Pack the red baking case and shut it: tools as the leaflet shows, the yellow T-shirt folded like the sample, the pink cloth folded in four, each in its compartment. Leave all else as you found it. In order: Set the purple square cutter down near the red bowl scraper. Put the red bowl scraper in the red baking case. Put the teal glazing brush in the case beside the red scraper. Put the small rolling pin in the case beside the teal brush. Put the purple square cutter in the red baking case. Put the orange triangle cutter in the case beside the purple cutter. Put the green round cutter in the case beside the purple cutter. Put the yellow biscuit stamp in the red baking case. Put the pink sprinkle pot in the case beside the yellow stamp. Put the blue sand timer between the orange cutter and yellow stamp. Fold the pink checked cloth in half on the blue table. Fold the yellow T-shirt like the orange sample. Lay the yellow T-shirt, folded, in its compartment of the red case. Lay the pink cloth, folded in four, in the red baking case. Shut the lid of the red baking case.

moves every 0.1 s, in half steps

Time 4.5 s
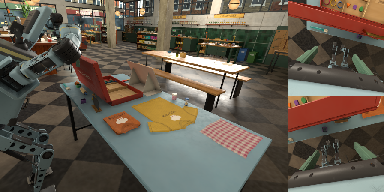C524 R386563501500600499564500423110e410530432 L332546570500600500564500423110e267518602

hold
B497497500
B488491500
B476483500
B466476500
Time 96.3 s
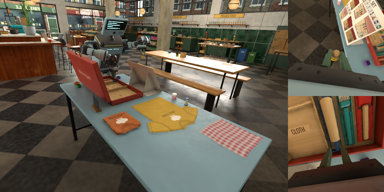C524 R419632652497600497435500576029e346559658 L500578730522574437406500467025e513546837

R500478522498478501500
R497474526497472504505
R498474528497468504500
R500478527496470502504
R500482527496470502500
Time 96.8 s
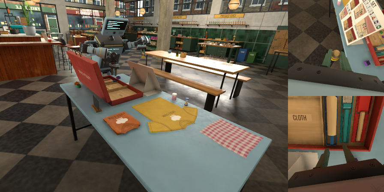C524 R419627659497600494420501559043e346556658 L500578730522574437406500467025e513546837

R500486527497470504500
R502492526496470502500
R502498526496470500504
R502500526494470501500
R502502526494470501500e505492502
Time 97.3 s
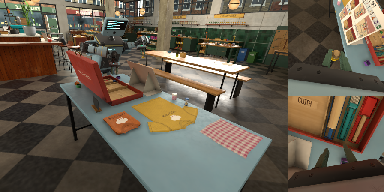C524 R419624666498599489406502534047e347554659 L500578730522574437406500467025e513546837

R502502526494468501500e505492502
R502502526495468498503e501492502
R502502526495470498500
R501500524493472499500
R504502525493470499500
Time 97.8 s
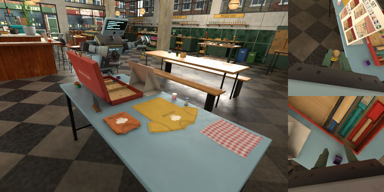C524 R420624674503598482400504502050e348553659 L500578730522574437406500467025e513546837

R504504525493470499504
R504504525493470499500
R504504525494470501500
R505506527496470500500
R506506526495470498503
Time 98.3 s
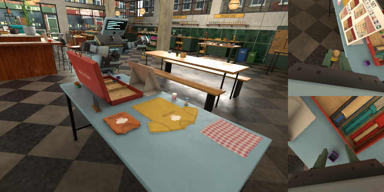C524 R421626680510597478404503473054e349553659 L500578730522574437406500467025e513546837

R505506524493470499500
R505506524493470499500e513494504
R508508525493470499500
R508508525493470499503
R507510523495470498500
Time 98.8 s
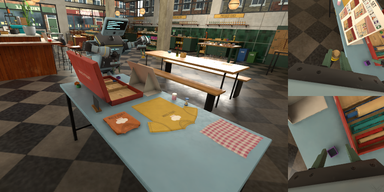C524 R423628687517595475416501446060e353552660 L500578730522574437406500467025e513546837

R509512522495470498500
R512526523495470498500
R512538523495470498500
R509542518496476497500e517518503
R507538510496484497500
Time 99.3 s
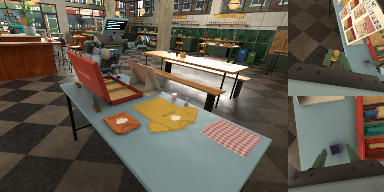C524 R425636693526594477433500426060e356557660 L500579730522574437406500467025e513547837

R504534504499492498500
R501534502
R500532500
R500524500
R500516500
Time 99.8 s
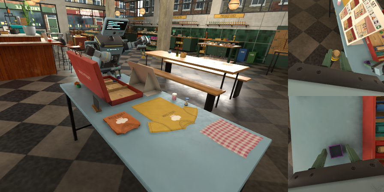C524 R426644694527594477436500423060e358562660 L500578730522574437406500467025e513547837

R500510500
R500506500
hold
hold
R500500500500500500462
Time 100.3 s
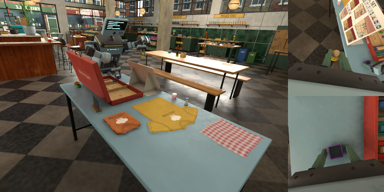C524 R426646694527594477436500424060e358564660 L500578730522574437406500467025e513547837

hold
hold
hold
hold
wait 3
R499474498
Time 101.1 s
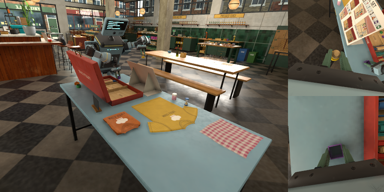C524 R426646694527594477436500424037e358564660 L500578730522574437406500467025e513547837

R498446496e489462501
R498426492e479446499
R500420487e476446501 Le500500500
R497438481501502502500e476458501
R495460471501504502500e472476498
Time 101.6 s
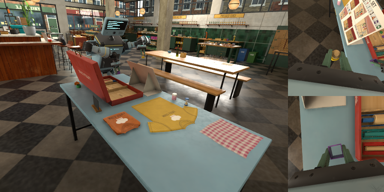C524 R425628691527594477435500424037e353551660 L500579730522574437406500467025e513546837

R494476456500506500500e470490497
R489486443500508500500e459496494
R484490428500510500500e453496495
R482492415497510499500
R479492405497510499500
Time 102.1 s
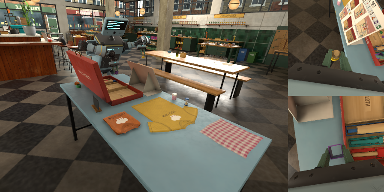C524 R422624674525594475430500429037e341550659 L500578730522574437406500467025e513546837

R477494400500510500500
R475496401500510500500
R476496403498510501500e460504500
R477498409498508501500e471504501
R477500415498506501500e476506501
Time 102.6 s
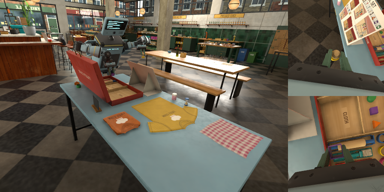C524 R416622647523594473424500435037e329552658 L500578730522574437406500467025e513546837

R478502417e480506501
R479502419e480508501
R477504420e487510500
R476508420e493510499
R477510420
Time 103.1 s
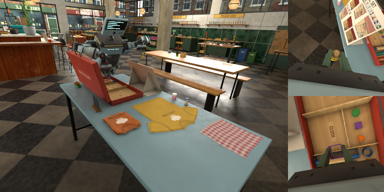C524 R409624625522594473423500436037e325555658 L500578730522574437406500467025e513546837

R477512422
R477514422
R476514420
R476516420
R477518427e521516496
